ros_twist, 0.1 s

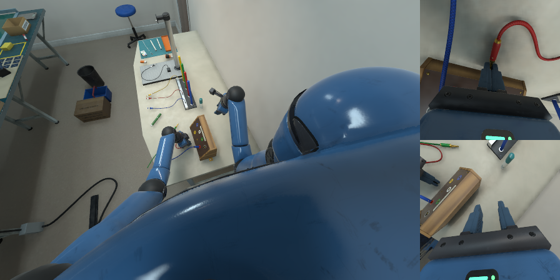R 515 -325 1037, 46 6 -89, 62 -73 27, 36. L 505 -100 825, -2 -37 -93, 100 -4 0, 5. Camera 86 -31 1685, 39 -22 -90, -49 -87 0

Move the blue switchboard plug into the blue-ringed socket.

right_twist: {linear: {x: -0.065, y: 0.175, z: -0.066}, angular: {x: 0.04, y: 0.06, z: 0.53}}
right_gripper: {position: 0.036}
left_twist: {linear: {x: -0.010, y: 0.026, z: 0.092}, angular: {x: 0.04, y: -0.12, z: -0.08}}
left_gripper: {position: 0.000}
